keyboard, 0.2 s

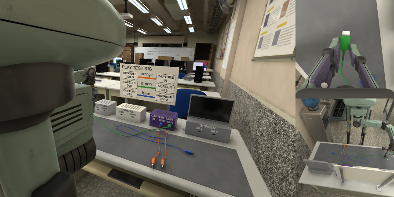R -355 343 825, 0 100 0, 66 0 76, 19. Base. Camera 435, 1 28 96, 100 -5 0

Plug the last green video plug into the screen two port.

> f30 x9
